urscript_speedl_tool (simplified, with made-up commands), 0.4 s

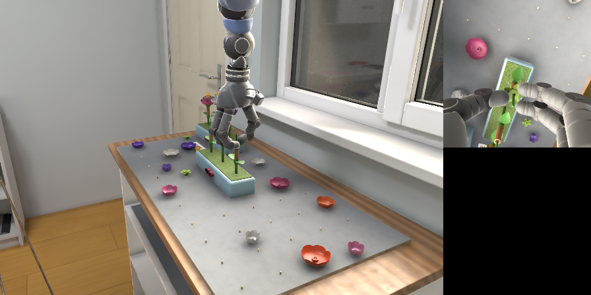R 35 322 884, -2 100 2, -77 0 -63, 11, tips 0 -24 159, 15 10 161, -15 9 161. Base. Camera 469, 0 35 94, 100 0 0

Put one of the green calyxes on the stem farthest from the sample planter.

speedl(in_tool([0.000, 0.000, 0.000, 0.00, 0.00, 0.00]), a=5)
rq_move(228)
set_thumb([0.000, -0.017, 0.003])
set_index([0.000, 0.017, 0.004])
set_middle([0.000, 0.017, 0.005])
set_base([0.000, 0.000, 0.000])
